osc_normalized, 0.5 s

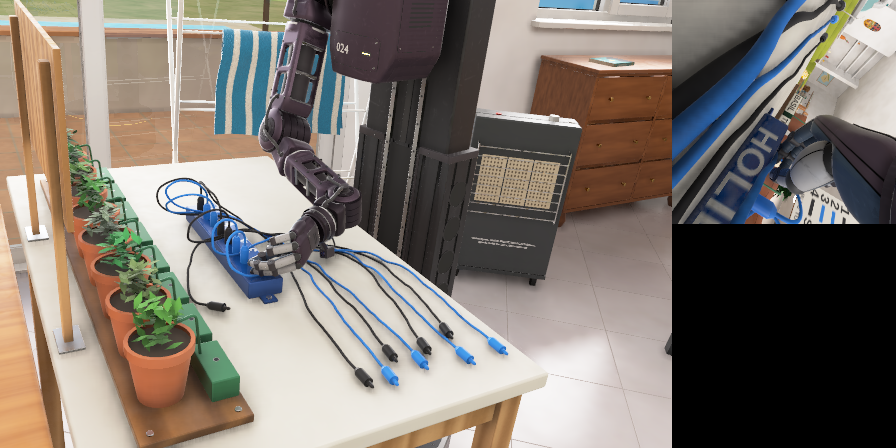R 437 128 46, 83 -49 -26, 51 86 1, 3, tips 13 32 104, 20 48 105, 5 47 105, -8 34 55, -18 33 50. Base. Camera 1025 857 536, -66 -63 -40, -72 69 9

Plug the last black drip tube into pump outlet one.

[0.000, 0.000, 0.000, 0.000, 0.000, 0.000, 0.92, 0.000, 0.000, 0.000, 0.000, 0.000, 0.000, 0.000, 0.000, 0.000, 0.000, 0.000, 0.000, 0.000, 0.000, 0.000, 0.000, 0.000, 0.000]
